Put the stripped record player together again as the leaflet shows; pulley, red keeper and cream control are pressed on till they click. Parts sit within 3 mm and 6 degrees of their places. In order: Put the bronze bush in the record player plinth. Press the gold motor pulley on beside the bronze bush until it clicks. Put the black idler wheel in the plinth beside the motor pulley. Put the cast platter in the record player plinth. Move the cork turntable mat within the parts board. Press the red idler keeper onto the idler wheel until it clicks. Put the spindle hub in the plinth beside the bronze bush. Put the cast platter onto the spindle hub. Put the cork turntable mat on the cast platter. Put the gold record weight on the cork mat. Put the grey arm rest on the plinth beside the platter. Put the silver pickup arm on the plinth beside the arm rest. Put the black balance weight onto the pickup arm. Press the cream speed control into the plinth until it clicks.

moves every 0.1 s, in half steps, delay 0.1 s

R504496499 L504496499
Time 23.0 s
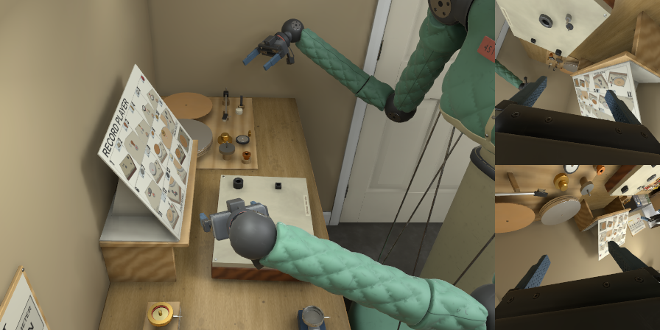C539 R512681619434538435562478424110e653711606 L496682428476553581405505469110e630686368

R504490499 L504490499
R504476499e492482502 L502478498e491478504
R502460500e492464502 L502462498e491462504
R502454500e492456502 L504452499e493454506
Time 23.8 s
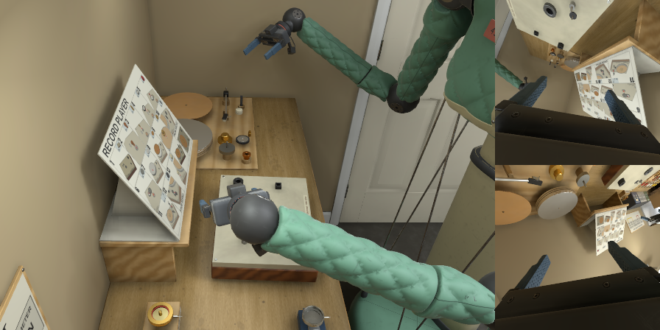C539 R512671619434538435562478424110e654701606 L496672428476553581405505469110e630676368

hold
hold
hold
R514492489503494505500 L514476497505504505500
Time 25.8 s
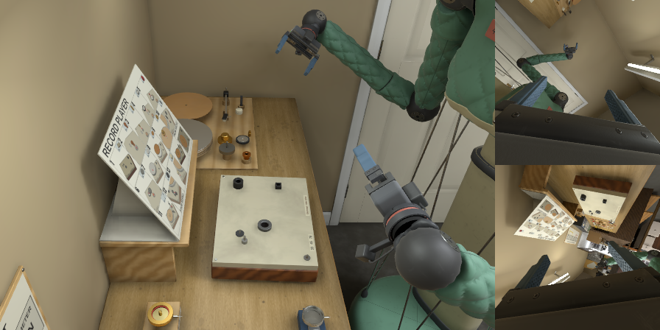C539 R543661581461533414580558486110e670704595 L569628402488504599446416497110e680695367

R515498454520480528500 L610512480496498548500e588530536
R511500455520482528500 L606518487491498545500e587528543
R506504452523484530500 L601526492489494543500e588526548
R502506453524484527500 L592534500485492542500e588524555
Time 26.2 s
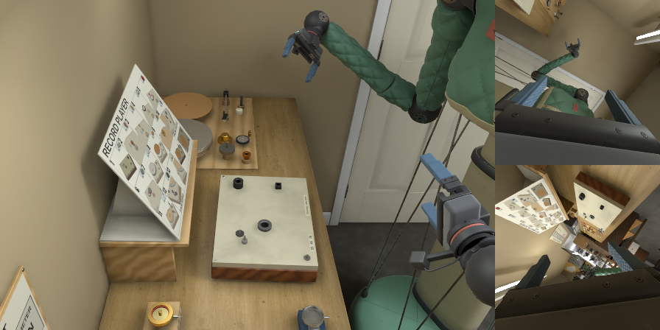C539 R545661572465538414568574505110e670704594 L590632399483505598475403501110e695700373

R496510454526484525500 L581540507482490541500e582522558
R490514455526486527500 L568548514477490536500e580516558
R486516456526486527500 L557558516470488531500e595498535
R482518455528486525500 L542568515465486526500e607482512
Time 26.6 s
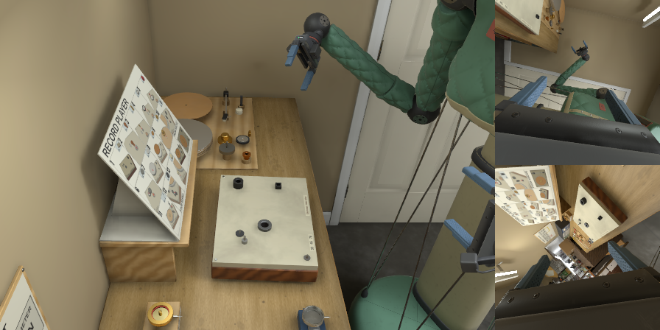C539 R544665561466548419549583528110e668705594 L606642401473514595503401515110e715705386

R480522453529488522500 L530576514461486521500e592486517
R476524454532488524500 L518578508460486515500e567492526
R472526455532488524500 L507578503459486509500e551494526
R472528455531488520500 L499572496460488503500e540490514
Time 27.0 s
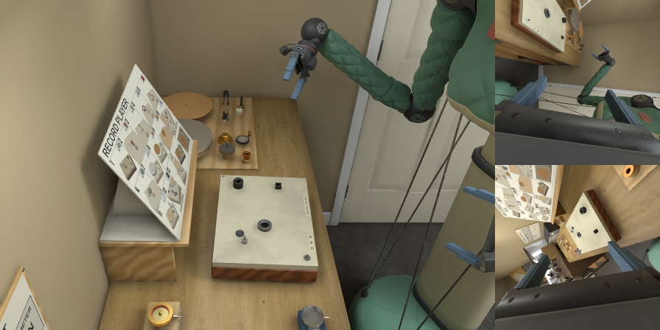C539 R538671550463561430528579554110e663705596 L612661403458538582514413548110e738702393

R469532453531488520500 L496570491459488501500e534488505
R470532455531488520500 L494566483461488498500e528490496
R471532453533486519500 L495564477460488496500e523490491
R473532453532486518500 L494554473462488494500e517488486
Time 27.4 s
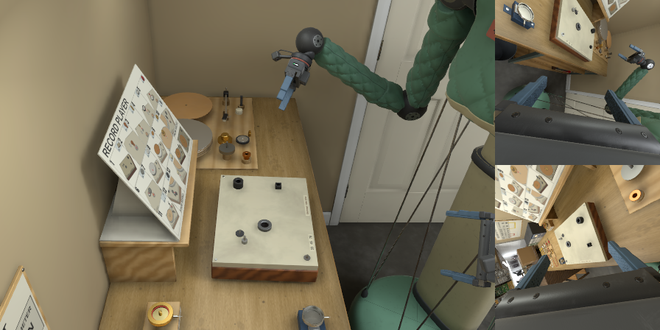C539 R530679539460571442510566574110e656704599 L610676400452561563508431572110e745699393

R471534451534486517500 L493550467461486492500e510488481
R473534449534486515500 L493544459461484490500e504490479
R474534446534484513500 L492538455463484490500
R478532445534482513500 L492528453465482489500
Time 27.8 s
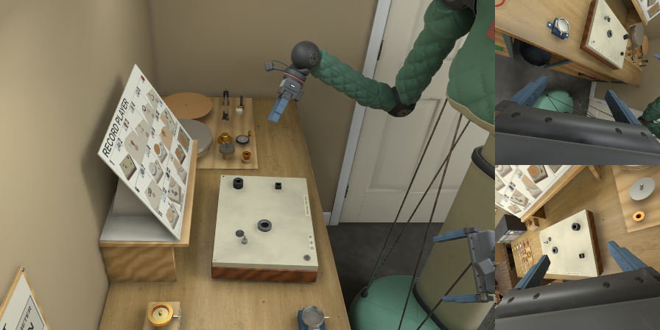C539 R525686529457579455496548588110e648703602 L608686392451577541496452587110e747697390

R479532441535482511500 L492522446465480489500
R481530439535482509500 L494512444465478489500
R484528436532480505500 L496504442467476489500e476500474
R487526431533480503500 L497496437467472489500e468502476
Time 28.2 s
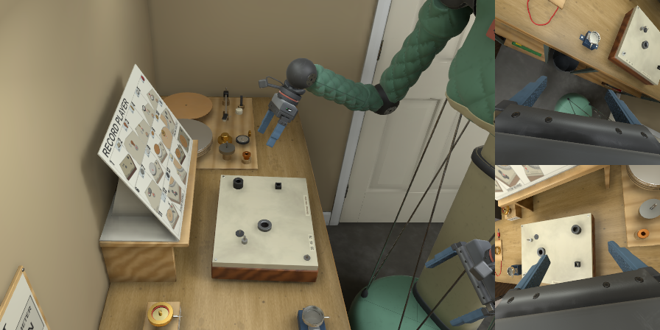C539 R519694514457586473478519596110e629702602 L606691378455589507476480595110e744695383

R491520432533482501500 L499488439469470488500e466500475
R495512450525486501500 L501486457478478493500e473500479
R500504471514490499500 L501488477487486497500
R504500489 L504492489
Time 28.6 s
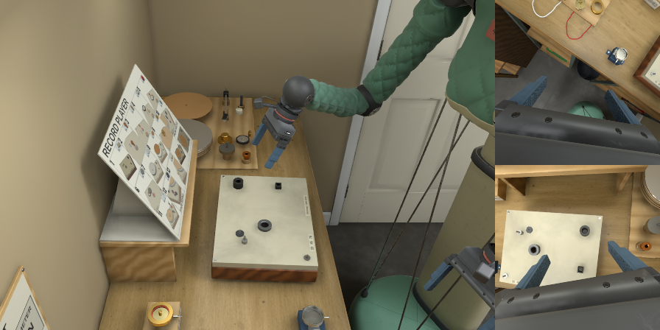C539 R517698503458590485469501595110e616701598 L605689369461591486461497592110e739695379

R503496497 L503494497496498499500
hold
R500498500500500500500 L502498502500500500500
hold
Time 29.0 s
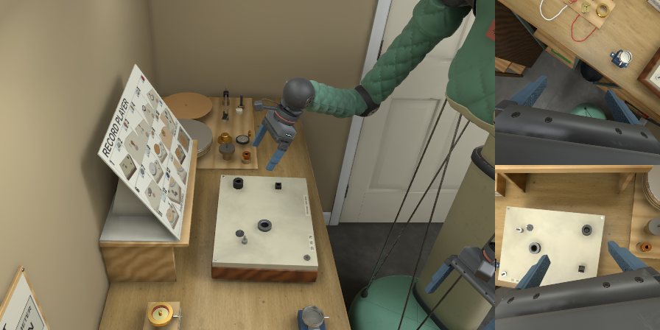C539 R517698502459590486467500594110e614701597 L606688368462591483459500591110e739695378

hold
R502498502
hold
R505496503 L503496503
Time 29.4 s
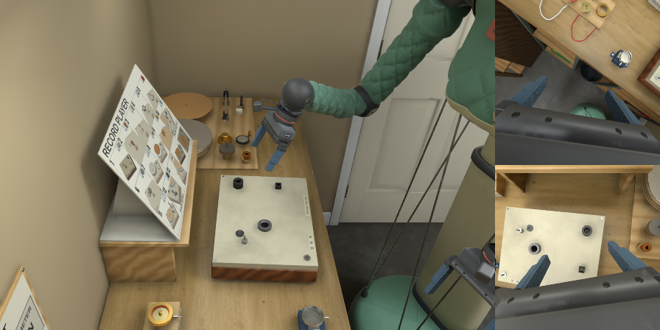C539 R517698501459590486467500594110e614701597 L605689367462591483459500591110e739695379

R505496505 L503494505
hold
hold
hold
B501499497
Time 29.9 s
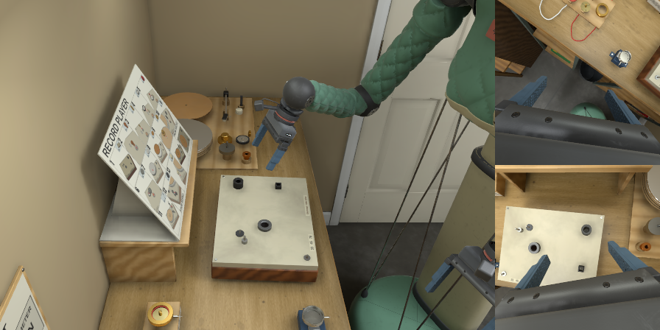C539 R518698502459590486467500594110e614701597 L606688368462591483459500591110e739695379

B505496486
B511490469
B516485453
B520482443
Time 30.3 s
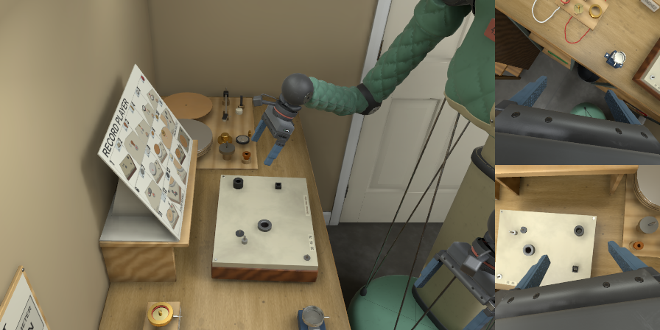C539 R515697514458590489474499596110e618701605 L594688374461591486465499594110e721696376

B521482440
B520482442
B516485453
B511490469
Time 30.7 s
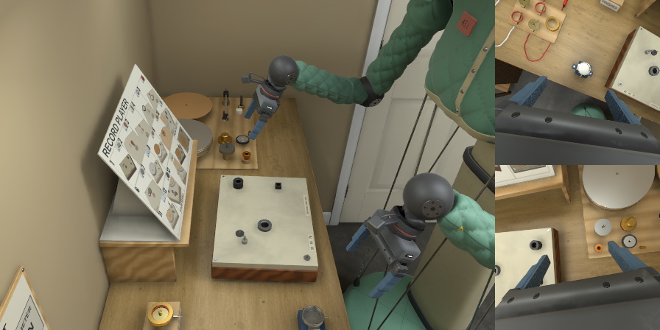C539 R508699546457590495489500599110e624701617 L564688395460591492480500598110e696695376

B505496485
hold
hold
hold
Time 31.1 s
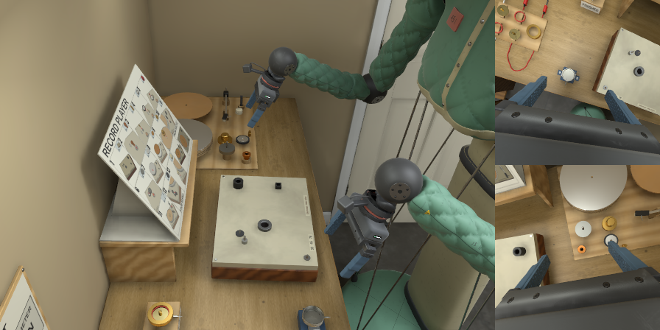C539 R509698556456590498495500600110e628701621 L556688403459591494486500599110e687695376

hold
hold
L500496504
hold
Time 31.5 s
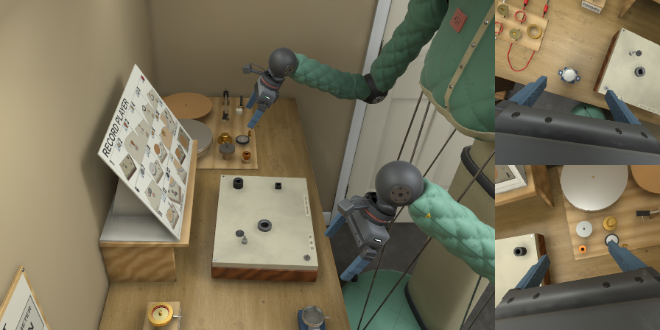C539 R508698556457590498495500600110e627701621 L555688403459591494486500599110e686695377

hold
hold
R502522499500500500488 L502522499
R499548498500500500470 L499546498
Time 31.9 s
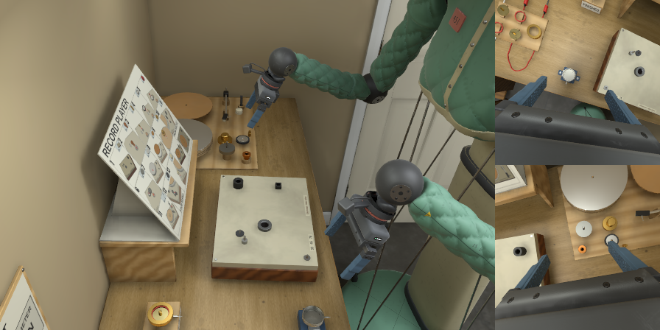C539 R508698556456590498495500600110e628701621 L556688403459591494486500599110e686695377

R499570498499500503500 L497554499
R500582500499500503479 L500550500
R502584499 L501538502
R501576497499500503489 L502528499
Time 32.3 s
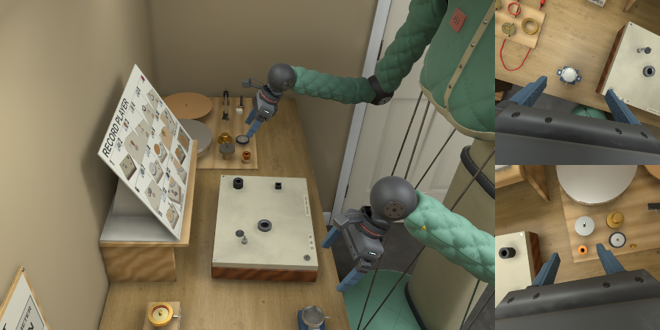C539 R508713556456590498495500600064e634702620 L555699403459591494486500599110e692695379

R502566499
R500552500501500502496
R500538500 L501498502
R502520499
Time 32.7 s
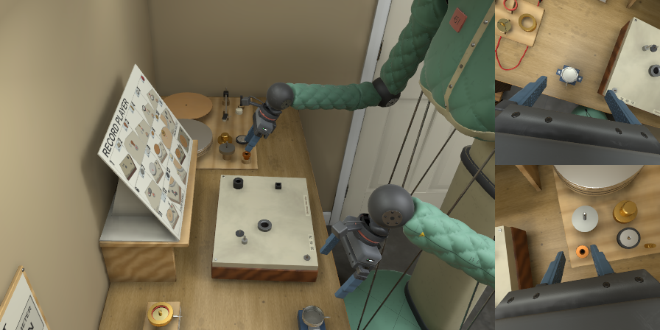C539 R507729555455589498495500600049e640703618 L555703402459591494486500599110e693695380

R503508501498500501500
R503502501
hold
hold
